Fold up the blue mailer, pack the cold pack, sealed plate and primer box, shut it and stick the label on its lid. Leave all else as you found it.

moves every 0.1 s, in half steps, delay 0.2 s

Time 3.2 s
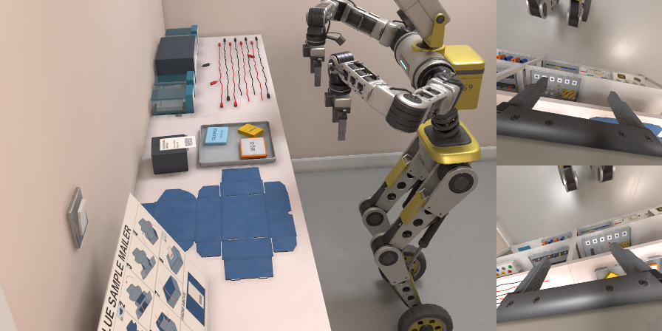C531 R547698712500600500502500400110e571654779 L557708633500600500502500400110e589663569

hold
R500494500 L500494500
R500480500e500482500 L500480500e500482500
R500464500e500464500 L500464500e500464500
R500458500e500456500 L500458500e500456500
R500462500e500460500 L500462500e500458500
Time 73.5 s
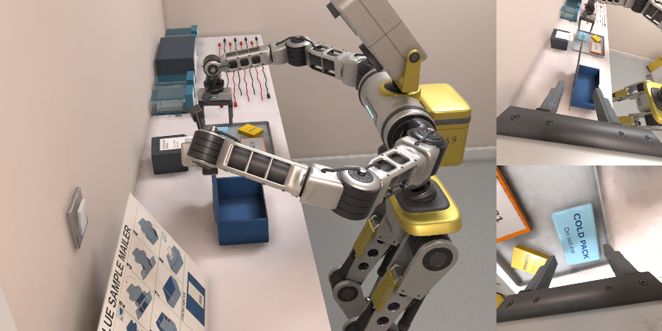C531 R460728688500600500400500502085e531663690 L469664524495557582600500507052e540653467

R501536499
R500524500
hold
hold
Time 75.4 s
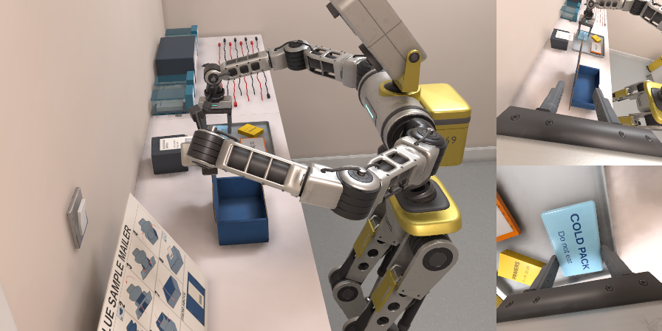C531 R459733689500600500400500502075e530666689 L468664524495557582600500507052e540653467

R527442427500498500500
R534466410e515478510
R537480402499498499500
R537484399499496499500
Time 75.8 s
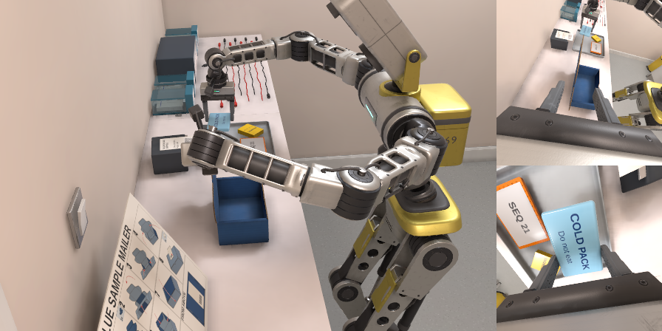C531 R464717677500600500400500501075e534660692 L469664524495557582600500506052e540653467

R535486401
R535486401500498500500
R538484401499498499500
R538484401499496499500
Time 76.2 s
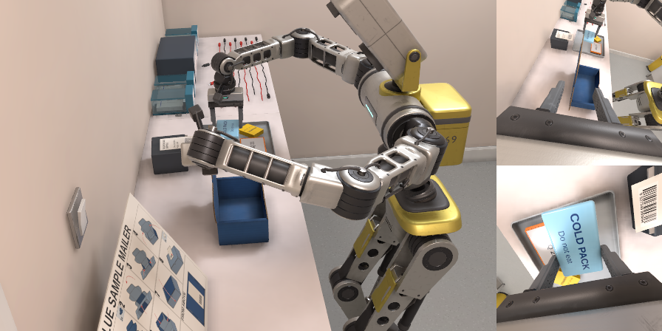C531 R471714655500600500400500499075e534657692 L469664524495557582600500506052e540652467

R535486401e472480471
R535486401
R534486399500498500500
R527488397500496500500
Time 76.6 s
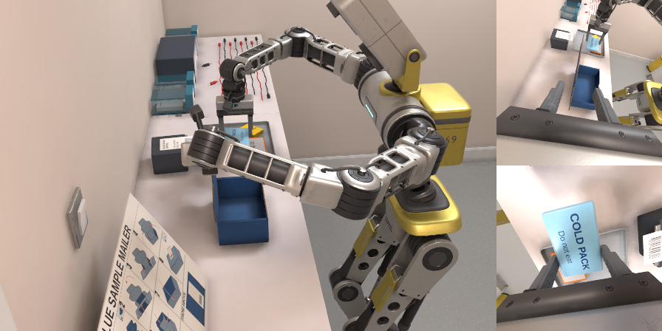C531 R479711634500600500400500497075e529655687 L469664524495557582600500506052e540652467

R517492396
R508496396
R500498395499498499500
R493502394e458492413
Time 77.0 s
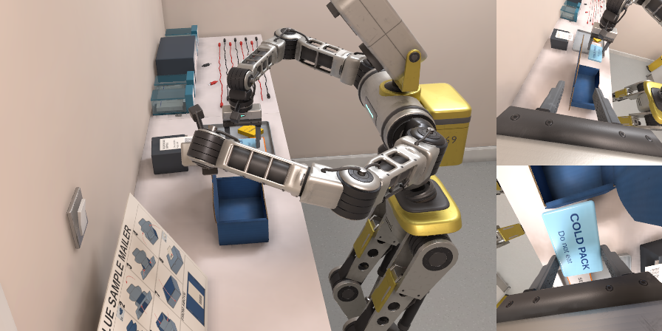C531 R484709611500600501400500495075e520652676 L469664524495557582600500507052e540652467

R490504394499498501500
R489502395
R490512396
R493528399
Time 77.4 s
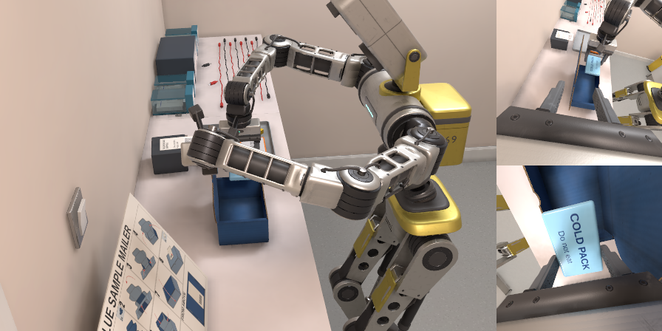C531 R483710585500600501400500494075e509651652 L469664524495557582600500507052e540652467

R496530426
R498514466
hold
hold
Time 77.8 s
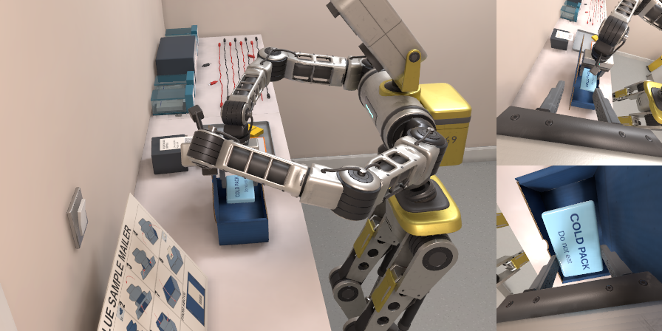C531 R482714570500600501400500494075e507653638 L468664524495557582600500507052e540652467

R499500501
hold
hold
R500500503
hold
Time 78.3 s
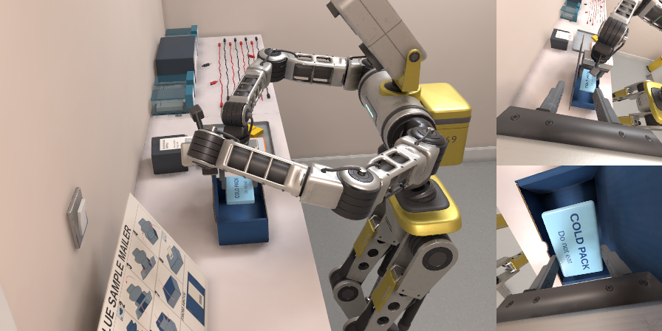C531 R482714570500600500400500494075e506654637 L469664524495557582600500507052e540652467

hold
hold
R500536500
R500574500
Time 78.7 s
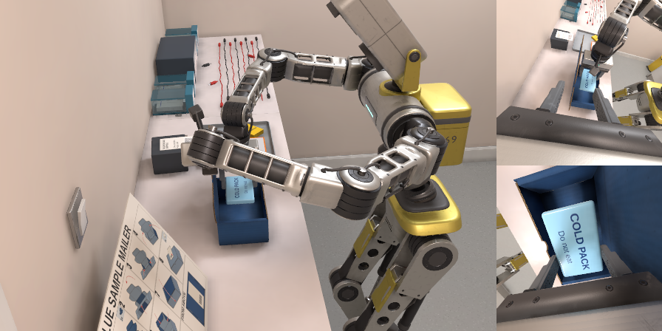C531 R482714570500600500400500494075e506654637 L469664524495557582600500507052e540652467

R500590500
R500582500
R500562500
R500536500
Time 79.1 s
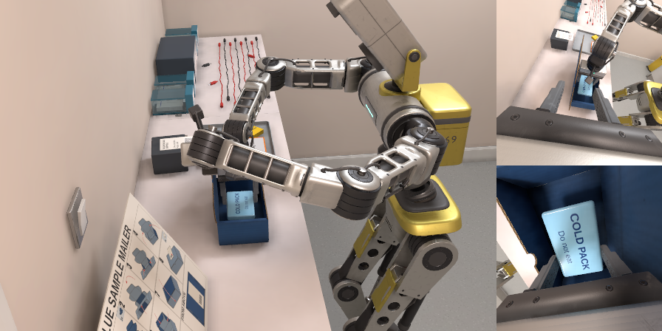C531 R481730570500600500400500494075e506660637 L468664524495557582600500507052e540652467

R501516499
hold
hold
R500498500
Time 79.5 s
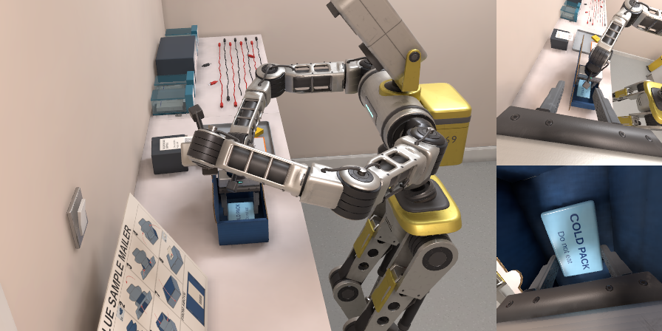C531 R482737570500600500400500494075e506665636 L469664524495557582600500507052e540652467

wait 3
R500496500
hold
hold
R500500500
hold
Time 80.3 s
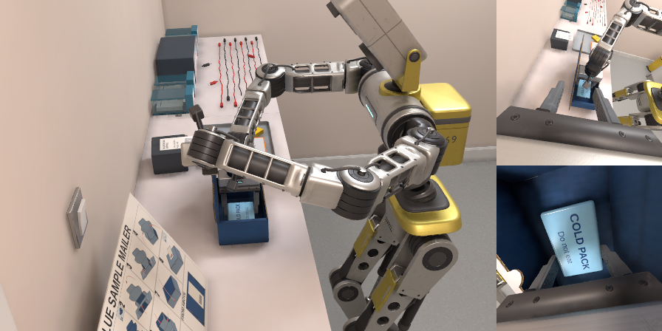C531 R482736570500600500400500494075e506665636 L469664524495557582600500507052e540652467

R500500500500498500508
hold
hold
hold
R500478500
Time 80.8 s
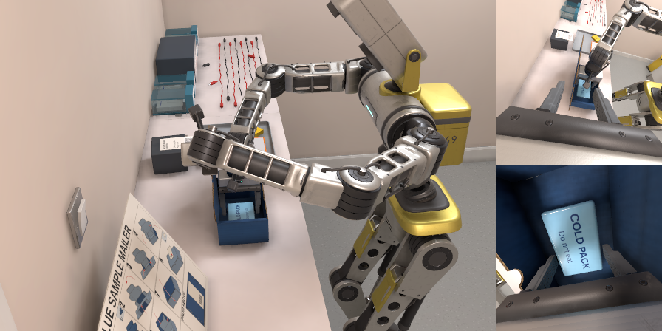C531 R482736570500600500400500493083e506665636 L469664524495557582600500507052e540652467

R500438500
R500410500
R500402500
R502414520e506450521
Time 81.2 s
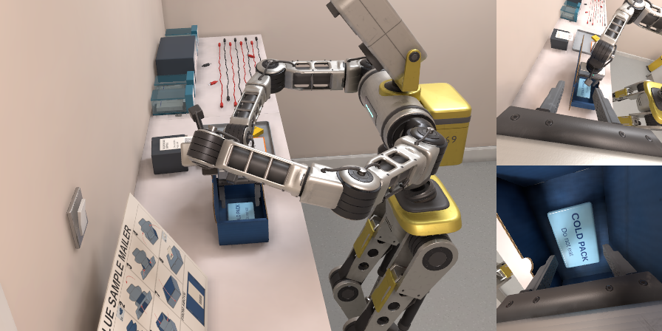C531 R482728570500600500400500493083e506662636 L469664524495557582600500506052e540652467

R504432554e510458551
R506456582e515474580
R509478596499502499500e520486591
R511492602
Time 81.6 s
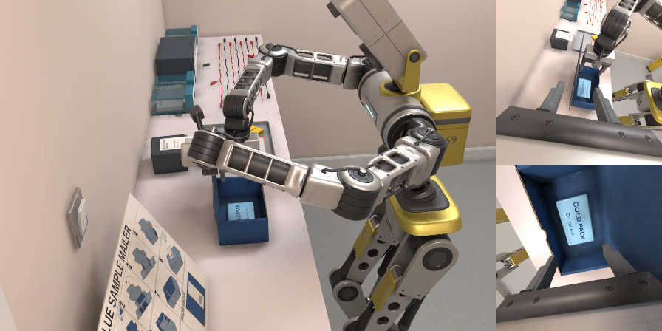C531 R482710580499600500400499493083e508651647 L469664524495557582600500507052e540652467

R510498604
R510498604
R510498604
R509500602
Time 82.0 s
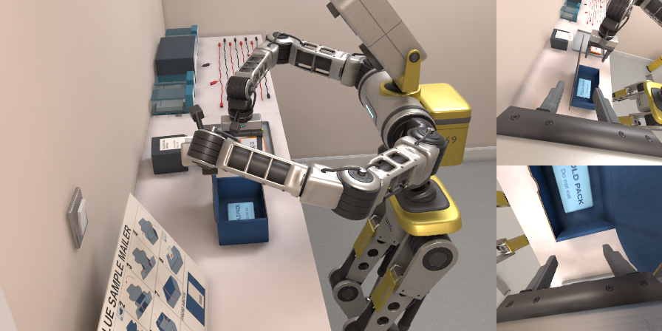C531 R485709602500600499400500494083e515651668 L469664524495557582600500507052e540653467

R509502602
R510504604
R510506604
R509508602e564508558
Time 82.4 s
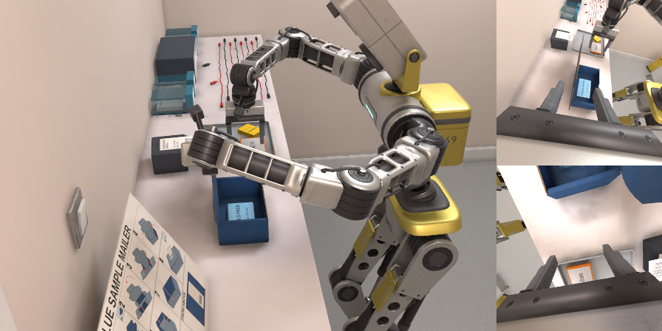C531 R486709622500600499400500494083e524652681 L469664524495557582600500507052e540653467

R510510601 Le503492500
R509514599
R509524599
R508546578
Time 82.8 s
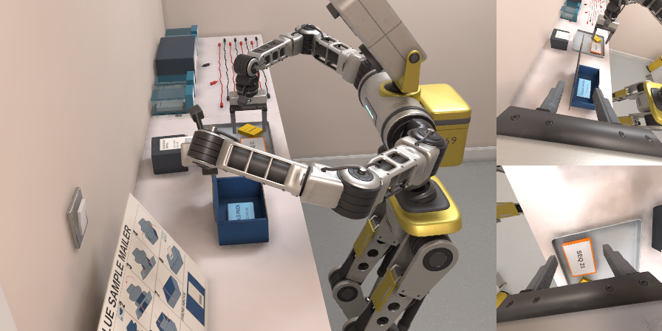C531 R489711644500600499400500494083e538655695 L468664524495557582600500507052e540652467

R504574545
R502572517
R501538504
R500508500
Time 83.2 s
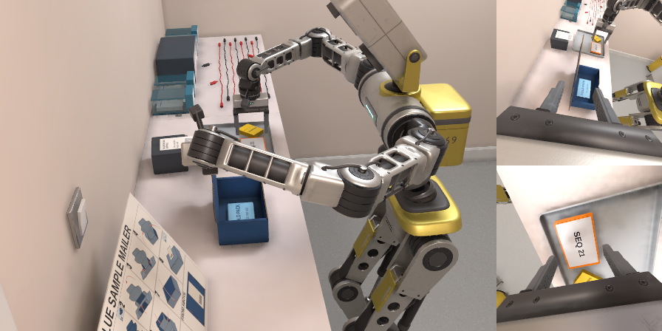C531 R490723658501600500400501494083e548660701 L469664524495557582600500507052e540651467

hold
hold
R500526500500500500515
R501552499
R501554499
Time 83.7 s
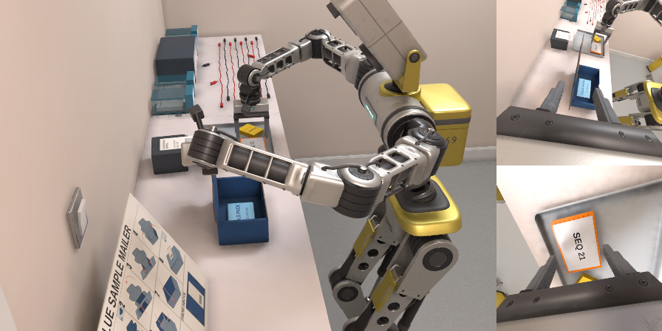C531 R490725658500600500400500494083e548662701 L469664524495557582600500507052e540651467

R500540500
R501522501
R500508500
hold
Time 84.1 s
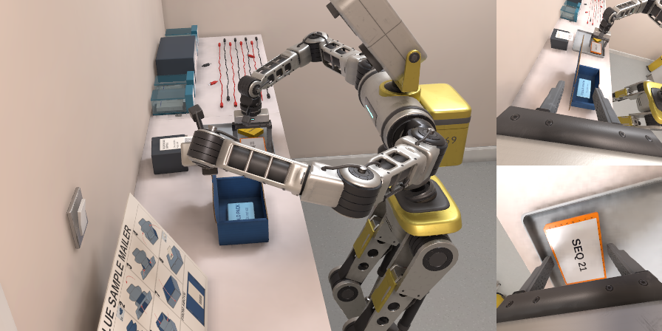C531 R490735658500600500400500494098e546664701 L469664524495557582600500507052e540651467

R500500500
R500500500500500500497
hold
R500500500500500500497
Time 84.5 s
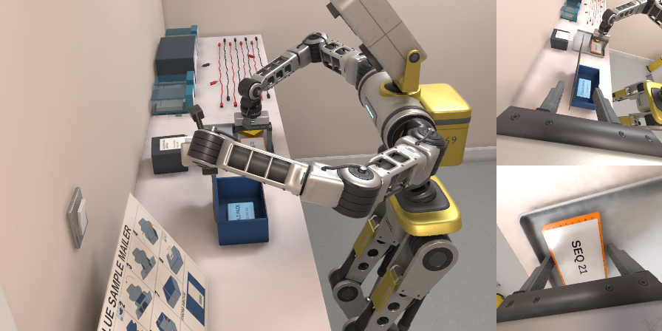C531 R490736658500600500400500494098e546664701 L469664524495557582600500507052e540651467

hold
R500500500500500500497
hold
R500498500500500500497
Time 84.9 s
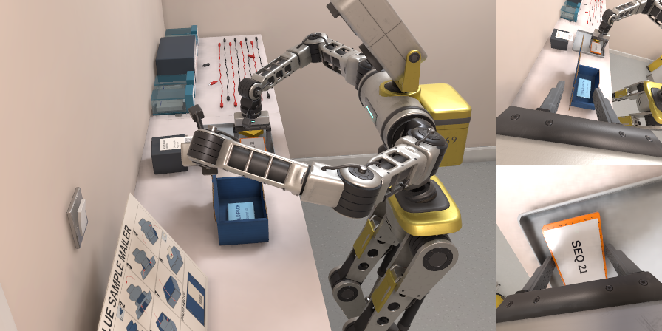C531 R490736658500600500400500494088e546664701 L469664524495557582600500507052e540651467

hold
R500500500500500500497
hold
R500494500
R500458500
